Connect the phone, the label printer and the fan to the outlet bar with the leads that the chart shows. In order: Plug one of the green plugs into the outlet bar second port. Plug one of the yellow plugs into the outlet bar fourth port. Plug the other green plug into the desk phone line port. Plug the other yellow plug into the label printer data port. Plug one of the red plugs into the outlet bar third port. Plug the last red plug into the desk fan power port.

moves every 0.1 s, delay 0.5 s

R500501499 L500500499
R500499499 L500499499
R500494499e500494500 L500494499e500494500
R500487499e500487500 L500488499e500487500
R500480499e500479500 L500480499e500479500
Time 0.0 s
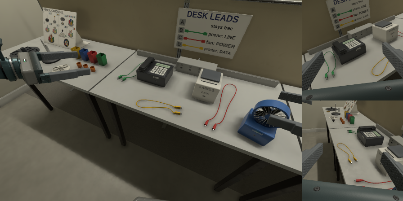C546 R586567313431526568572508569128e638626232 L437565368577523559560505420128e362614277

R500473499e502473501 L500473499e499473501
R500468499e504468502 L500468499e498469502
R500467499e504467502 L500467499e498468502
R500469499e502469501 L500469499e499470501
R500471499e500471500 L500471499e500471500
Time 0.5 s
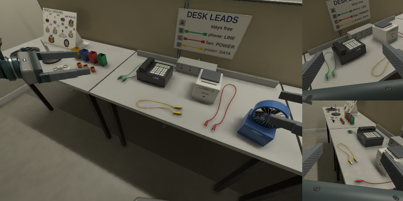C546 R586566313431526568572508569128e639625232 L437565368577523559560505420128e362613278

R500472499e499472499 L500472499e500472500
R500473499e499472499 L500472499e500472500
R500473499e499473500 L500472498e500472500
R500473499e499473500 L500473498e500473499
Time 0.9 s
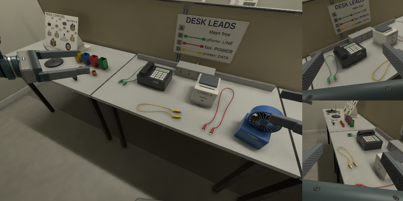C546 R586565313431526568572508569128e640625233 L437564368577523559560505420128e361613278

R500472499e500472500 L500472499e500472500
R499472499e500472500 L500472499e500472500
R499472498e500472500 L500472499e500472500
R500473498e499473500 L500473499e500472500
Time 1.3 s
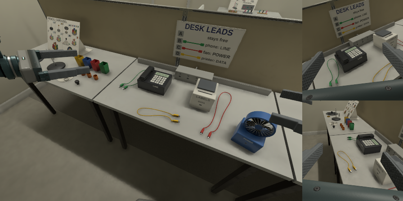C546 R586565313431526568572508569128e640625233 L437564368577523559560505420128e361613278

R500475499e498474499 L500474499e501474499
R500479499e495478497 L500478499e502477497
R500485499e494484497 L500485499e502483496
Re496491498 Le502491497
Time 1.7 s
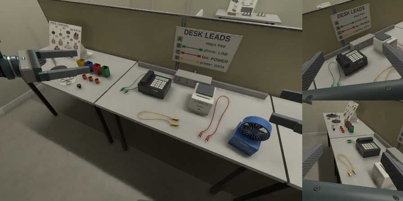C546 R586565313431526568572508569128e640625233 L437563368577523559560505420128e361613278

hold
hold
R500500499
hold
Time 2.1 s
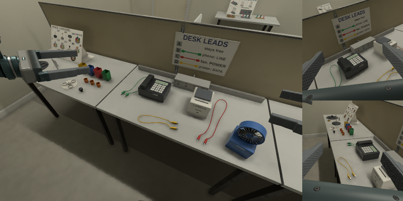C546 R586565313431526568572508569128e639625233 L437564368577523559560505420128e361613278

hold
hold
B504503496
B512511488
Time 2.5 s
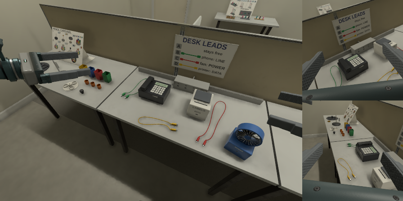C546 R586567313431526568572508569128e638626232 L437565368577523559560505420128e362614277

B522519478
B531526470
B538533463
B543537457
B547539454
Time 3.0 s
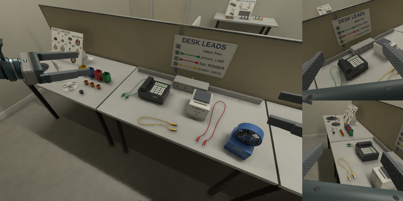C546 R586567313431525568572508569128e638627233 L437565368577523559560505420128e361614277

B548539453
B546538454
B542535458
B536531464
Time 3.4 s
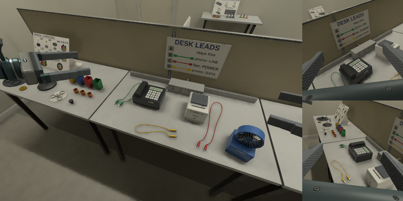C546 R586567313431526568572508569128e640626232 L437565368577523559560505420128e362614273

B529525471
B520517480
L501499497 B510508490
hold
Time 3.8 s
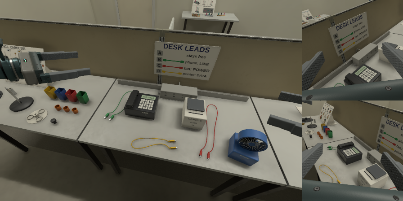C546 R586567313431526568572508569128e640626231 L437566368577523559560505420128e363614272

hold
hold
hold
hold
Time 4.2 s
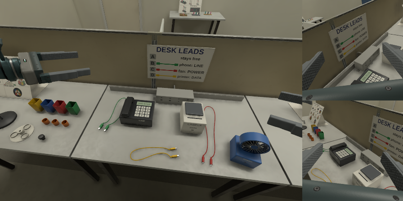C546 R586567313431526568572508569128e639626231 L437566368577523559560504420128e362614276

hold
hold
R500507505499496498484 L501504499501502504493
R500514514497491496460 L502508499502504510480
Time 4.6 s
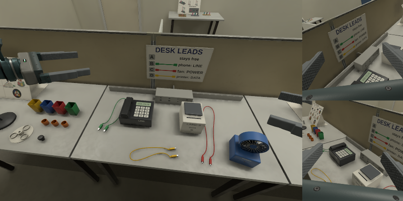C546 R586567313431526568572508569128e638626232 L437565368577523559560505420128e362614277

R501524525495483494460 L503513499503507517500
R502532534494478492460 L505517499504509523486
R503540542493477491461 L505520499505511527500
R503543548493480492466 L505522500505512529485
